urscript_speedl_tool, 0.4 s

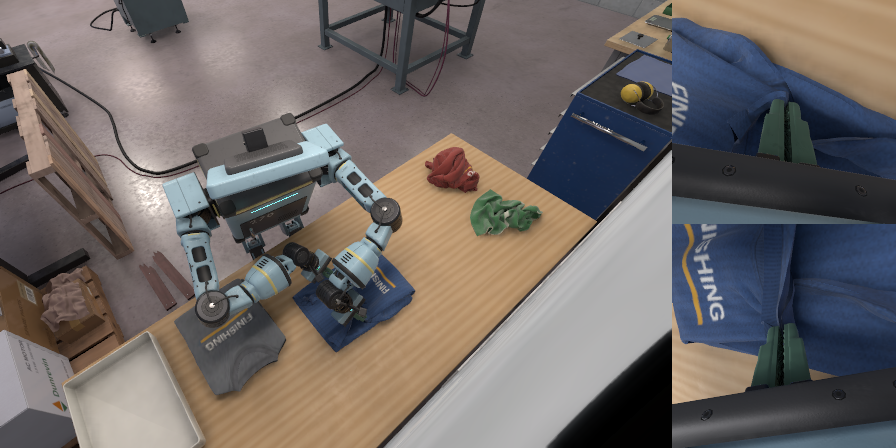R -50 1152 626, 55 83 6, -59 44 -68, 3. L 56 1154 462, 49 87 -1, -63 36 -69, 3. Base. Camera 1207, -2 80 60, 100 3 0

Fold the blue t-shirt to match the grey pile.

speedl(in_tool([0.000, -0.019, 0.010, 0.00, 0.00, 0.00]), a=5) # right
rq_move(255) # right
speedl(in_tool([0.001, -0.020, 0.009, 0.00, 0.00, 0.00]), a=5) # left
rq_move(245) # left
set_base([0.002, -0.022, -0.008])
